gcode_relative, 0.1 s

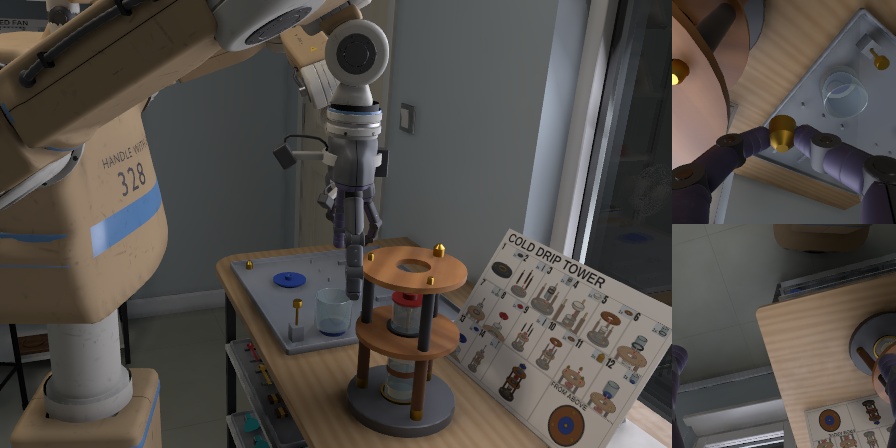R 365 -185 410, 0 0 -100, 0 100 0, 126, tips 0 -74 146, 0 74 147. L 436 211 292, 19 25 -95, -80 59 0, 12, tips 0 14 145, 0 -15 146. Base. Camera 274 -857 687, 11 94 -33, 99 -10 5

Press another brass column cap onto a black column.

T2 G91 G1 X10.4 Y-19.4 Z9.2 A0.0 B0.1 C-8.3 S0.0
